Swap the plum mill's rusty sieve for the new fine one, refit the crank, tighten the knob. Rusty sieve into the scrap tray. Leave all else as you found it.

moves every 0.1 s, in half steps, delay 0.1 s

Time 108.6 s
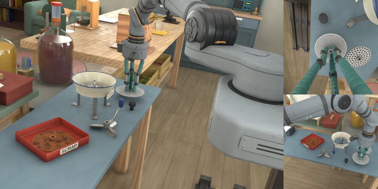C524 R506628556500600500421500439019e524525509

R489402488
R474410475
R459420458
R446436444
R438450435
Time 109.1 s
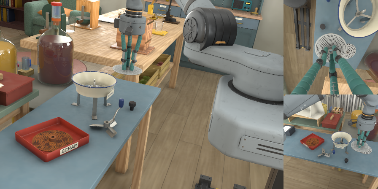C524 R500604549500600500421500439019e523508501

R431466430
R428480427
R427496426
R431508427
R443522441
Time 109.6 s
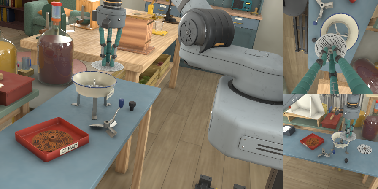C524 R481598530501600500421500439019e513501487

R458532457
R476536476
R491534490
R499522499
hold
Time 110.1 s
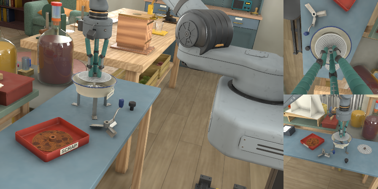C524 R473606522501600500421500439019e505504482

hold
hold
hold
R500506500
R500512500
R500516500
